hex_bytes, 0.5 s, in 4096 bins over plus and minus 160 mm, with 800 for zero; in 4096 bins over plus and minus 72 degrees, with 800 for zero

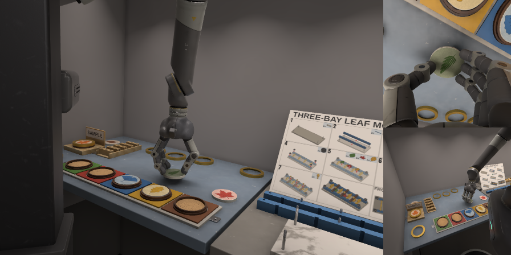R -36 305 873, 0 100 0, -99 0 16, 51, tips 0 -35 175, 30 32 177, 0 39 178, -30 31 177. Base. Camera 358, 1 19 98, 100 -7 0

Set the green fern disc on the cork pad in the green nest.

7F9D5472C8098007B2C2E800800800800800800800800800800800800800800800
